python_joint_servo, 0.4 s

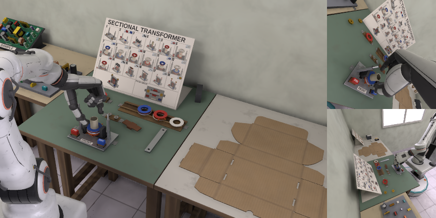R joints -23 -22 139 -67 60 39, 447 5 95, -6 -39 -92, 98 -19 2, 38, tips 21 25 177, 21 107 178, 9 62 105, -14 57 94, -30 56 84. Torso joints 357. Base. Camera -479 -549 899, 77 24 -58, 33 -94 5
arm.servo_j([-0.397, -0.381, 2.419, -1.173, 1.046, 0.685])
arm.gripper.move(0.038)
arm.move_thumb(0.021, 0.025, 0.177)
arm.move_index(0.021, 0.107, 0.178)
arm.move_middle(0.009, 0.062, 0.105)
arm.move_ring(-0.014, 0.057, 0.094)
arm.move_little(-0.030, 0.056, 0.084)
torso.move(0.357)
base.move(0.000, 0.000, 0.000)

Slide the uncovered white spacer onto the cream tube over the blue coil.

arm.servo_j([-0.182, -0.467, 2.448, -1.030, 0.878, 0.494])
arm.gripper.move(0.042)
arm.move_thumb(0.021, 0.023, 0.177)
arm.move_index(0.021, 0.110, 0.178)
